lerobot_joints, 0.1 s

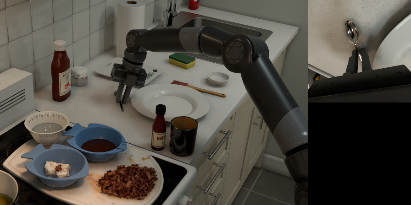R joints 80 52 24 59 -8 64 -149, 374 -695 11, 24 -3 -97, -97 7 -24, 12. Camera 748 709 809, -29 -83 -48, -95 30 6
{"j1.pos": 80.0, "j2.pos": 52.4, "j3.pos": 24.2, "j4.pos": 58.7, "j5.pos": -8.0, "j6.pos": 64.3, "j7.pos": -148.6, "grip.pos": 11}

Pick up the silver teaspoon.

{"j1.pos": 80.0, "j2.pos": 52.6, "j3.pos": 24.3, "j4.pos": 58.9, "j5.pos": -7.9, "j6.pos": 63.7, "j7.pos": -148.6, "grip.pos": 0}
